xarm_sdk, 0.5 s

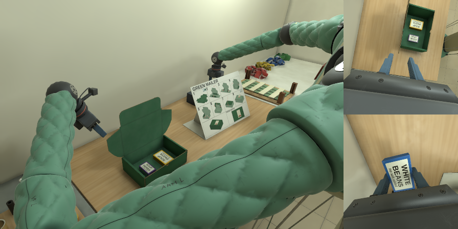R 770 -804 76, 0 0 -100, -100 9 0, 57. L 783 239 266, -7 -47 -88, -98 21 -3, 40. Base. Camera 179 661 770, 47 -71 -53, -83 -56 2
right.set_servo_cartesian([769.6, -803.6, 76.2, 179.9, 0.0, -95.2])
right.set_gripper_position(443)
left.set_servo_cartesian([782.7, 239.0, 266.4, -178.0, -28.1, -102.9])
left.set_gripper_position(312)
base.move(0.0, 0.0, 0.0)

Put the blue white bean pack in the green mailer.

right.set_servo_cartesian([746.8, -702.0, 165.9, 180.1, 0.1, -83.9])
right.set_gripper_position(430)
left.set_servo_cartesian([781.3, 239.5, 267.4, -178.0, -28.2, -103.0])
